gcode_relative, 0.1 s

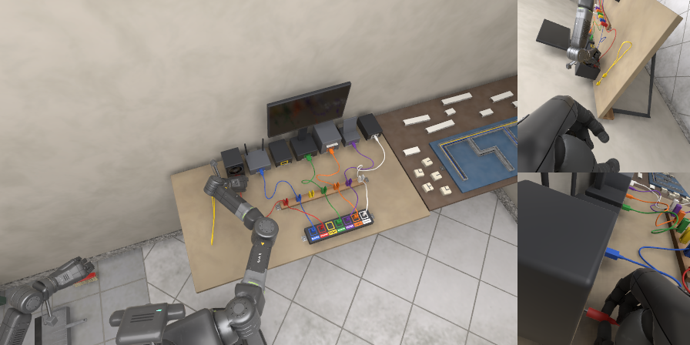R 625 -421 15, 33 -6 -94, -18 -98 0, 0, tips 16 37 105, 18 57 108, 6 44 65, -10 41 58, -21 40 52. L 429 243 225, 49 -5 -87, -5 99 -9, 11, tips 15 -28 124, 15 -65 125, 6 -43 74, -10 -40 66, -21 -39 60. Base. Camera -108 -259 1461, 45 -17 -88, -40 -91 -4

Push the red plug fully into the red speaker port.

T1 G91 G1 X0.0 Y0.0 Z0.0 A0.0 B0.0 C0.0 S0.3
T1 M100 (thumb) 0.0 1.0 -0.5
T1 M100 (index) 0.5 -1.0 -0.1
T2 G91 G1 X0.0 Y0.0 Z0.0 A0.0 B0.0 C0.0 S11.1
